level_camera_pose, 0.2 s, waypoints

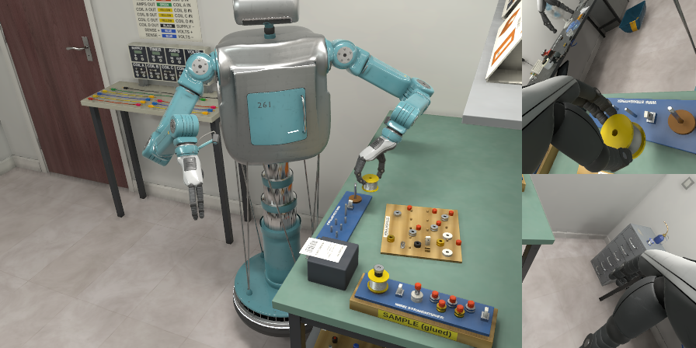R -231 757 1186, 0 100 0, 12 0 -99, 96, tips 15 -12 123, 21 106 124, 4 106 125. L 290 819 1374, 0 100 -1, 93 0 37, 46, tips 15 -16 124, 24 -77 125, 6 -77 125. Base. Camera 1778, -4 49 87, 100 7 0
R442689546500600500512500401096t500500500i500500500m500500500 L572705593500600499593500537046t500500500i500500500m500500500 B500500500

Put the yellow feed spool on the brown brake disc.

L564704610499600500599500511032t501491499i500504500m500505499
